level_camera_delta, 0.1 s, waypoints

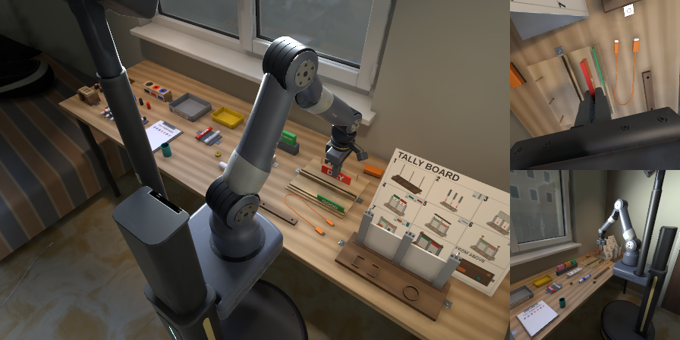R 246 837 815, 0 100 0, -62 0 -78, 5. Base. Camera 1792, -3 71 71, 100 4 0

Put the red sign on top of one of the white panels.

R568475446500500499495 B501500500
